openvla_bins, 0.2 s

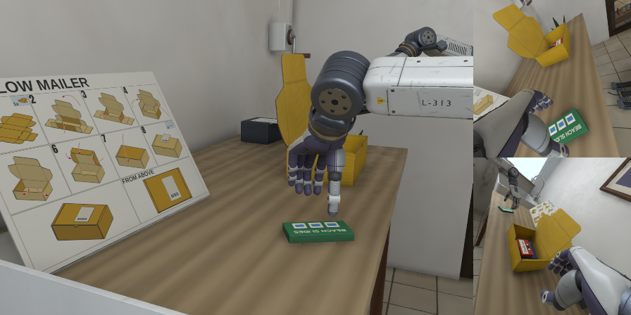R 434 -196 1249, -28 96 9, -86 -21 -47, 40, tips 15 19 124, 21 74 125, 4 74 125, -13 75 122, -28 77 109. L 145 67 702, 1 97 25, 11 24 -96, 85, tips 15 3 124, 21 -97 125, 4 -97 125, -13 -97 122, -27 -95 107. Base. Camera 1079, 0 -97 -24

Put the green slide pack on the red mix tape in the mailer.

128 128 128 128 128 128 106 128 128 128 128 128 128 128 128 128 128 128 128 128 128 128 127 130 126 128 129 128 226 128 128 128 128 128 128 128 128 128 128 128 128 128 128 128 128 128 128
